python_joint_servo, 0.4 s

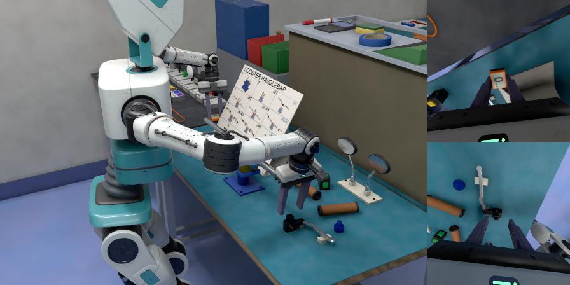R joints 92 59 -104 92 -74 74 -75, 466 -288 93, -7 25 -96, -97 -24 1, 57. L joints 94 77 -116 56 -63 79 -119, 392 603 60, -1 -26 -97, 100 -4 0, 39. Torso joints 337. Base. Camera 40 -1574 930, 14 90 -41, 98 -17 -5
right.servo_j([1.610, 1.026, -1.810, 1.604, -1.291, 1.294, -1.306])
right.gripper.move(0.057)
left.servo_j([1.637, 1.343, -2.027, 0.983, -1.093, 1.374, -2.071])
left.gripper.move(0.039)
torso.move(0.337)
base.move(0.000, 0.000, 0.000)

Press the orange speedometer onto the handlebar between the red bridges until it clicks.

right.servo_j([1.610, 1.027, -1.810, 1.606, -1.293, 1.292, -1.303])
left.servo_j([1.713, 1.454, -2.005, 1.148, -1.187, 1.410, -1.984])
left.gripper.move(0.029)
